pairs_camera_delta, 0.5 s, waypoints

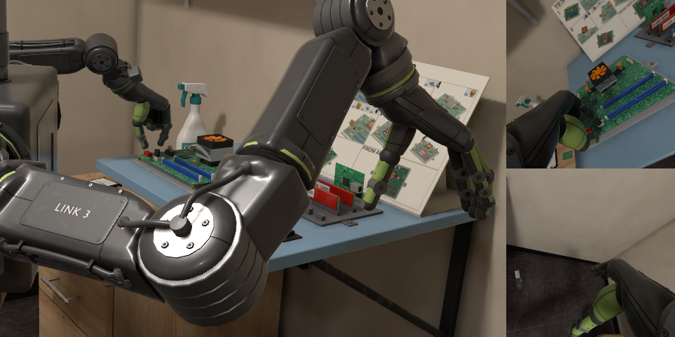R 188 37 835, -8 96 28, 99 4 14, 96, tips 15 -12 123, 21 106 124, 4 106 125, -13 107 122, -28 104 102. L -214 -58 1594, -2 95 32, -79 18 -59, 11, tips 15 -28 124, 15 -66 125, 6 -43 74, -10 -40 66, -22 -39 59. Base. Camera 1253, 7 -96 -28

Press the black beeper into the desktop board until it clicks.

R: position x=-1 y=+0 z=+0 | L: position x=-9 y=+0 z=-5 rotation rx=-0.1 ry=+0.4 rz=-0.2 grip=-1 thumb thumb_x=+0 thumb_y=+0 thumb_z=+0 index index_x=+0 index_y=+1 index_z=+0 middle middle_x=+0 middle_y=+0 middle_z=+0 ring ring_x=+0 ring_y=+0 ring_z=-1 little little_x=+1 little_y=+0 little_z=+1 | base forward=+0 left=+0 turn_left=+0.0
